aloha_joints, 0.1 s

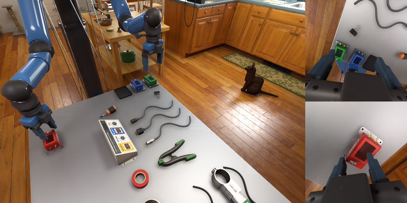R joints 31 27 70 0 -97 -65, 524 -482 862, 0 1 -100, 56 -83 0, 49. L joints -16 38 76 0 -114 16, 619 65 1002, 0 0 -100, 0 -100 0, 94. Torso joints 727. Base. Camera 1125 -463 1406, -51 53 -67, 72 69 0
[-0.273, 0.672, 1.320, 0.000, -1.992, 0.273, 1.00, 0.543, 0.473, 1.216, 0.006, -1.691, -1.133, 0.53, 0.727, 0.000, 0.000, 0.000]

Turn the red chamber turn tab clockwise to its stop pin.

[-0.273, 0.672, 1.319, 0.000, -1.991, 0.273, 1.00, 0.544, 0.480, 1.203, 0.006, -1.686, -1.133, 0.53, 0.727, 0.000, 0.000, 0.000]
